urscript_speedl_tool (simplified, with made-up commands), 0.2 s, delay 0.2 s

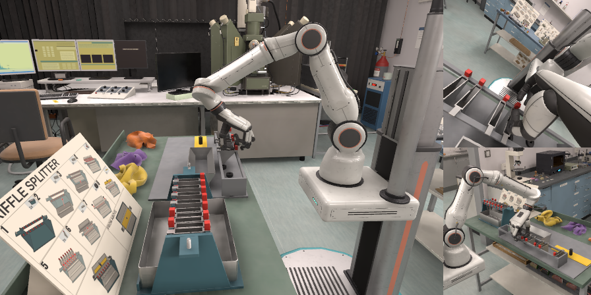R 66 432 1130, 0 100 0, 100 0 8, 14, tips 24 42 155, 24 92 157, 9 62 105, -14 57 94, -30 55 85. Base. Camera 509, 0 35 94, 100 -1 0

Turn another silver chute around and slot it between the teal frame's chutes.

speedl(in_tool([0.000, 0.000, 0.000, 0.00, 0.00, 0.00]), a=5)
rq_move(242)
set_thumb([0.000, 0.005, 0.000])
set_index([0.000, -0.014, -0.002])
set_middle([0.000, 0.000, 0.000])
set_ring([0.000, 0.000, 0.000])
set_little([0.000, 0.000, 0.000])
set_base([0.000, 0.000, 0.00])
